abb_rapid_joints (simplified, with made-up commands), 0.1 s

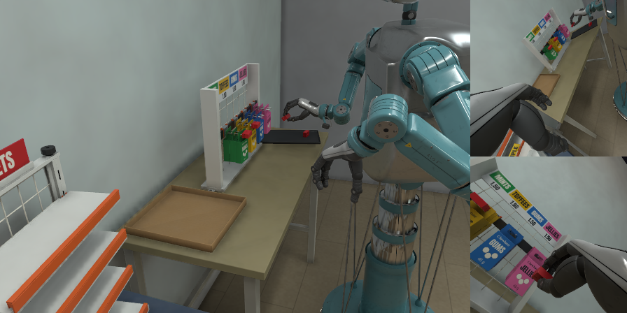R joints 5 77 -70 122 -66 -89 131, 361 -413 176, 77 -27 -58, 53 -21 82, 12, tips 16 33 124, 23 60 125, 7 60 124. L joints -21 45 53 129 90 -98 -35, 273 411 273, 0 0 -100, -71 71 0, 70, tips 15 -4 125, 24 -89 126, 7 -90 126. Torso joints 377. Base. Camera 410 1203 703, 10 -91 -40, -99 -10 -4
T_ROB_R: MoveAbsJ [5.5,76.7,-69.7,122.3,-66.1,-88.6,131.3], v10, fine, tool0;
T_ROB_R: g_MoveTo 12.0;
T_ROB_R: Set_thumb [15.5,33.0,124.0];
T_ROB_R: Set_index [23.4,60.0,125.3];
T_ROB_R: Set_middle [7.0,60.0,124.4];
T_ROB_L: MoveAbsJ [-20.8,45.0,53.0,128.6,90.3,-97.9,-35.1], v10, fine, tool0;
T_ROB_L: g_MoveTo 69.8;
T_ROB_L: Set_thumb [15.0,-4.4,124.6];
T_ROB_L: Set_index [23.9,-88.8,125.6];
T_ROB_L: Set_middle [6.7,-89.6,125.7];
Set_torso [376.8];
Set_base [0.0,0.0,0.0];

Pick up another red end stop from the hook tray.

T_ROB_R: MoveAbsJ [6.2,67.8,-69.9,118.3,-77.2,-92.7,126.5], v400, fine, tool0;
T_ROB_R: g_MoveTo 0.0;
T_ROB_R: Set_thumb [17.3,47.4,119.3];
T_ROB_R: Set_index [22.8,53.0,123.4];
T_ROB_R: Set_middle [6.4,54.7,122.0];
T_ROB_L: g_MoveTo 70.0;
T_ROB_L: Set_thumb [15.1,-4.8,124.5];
T_ROB_L: Set_index [23.9,-89.1,125.6];
T_ROB_L: Set_middle [6.7,-90.0,125.7];
Set_base [0.1,0.0,0.0];
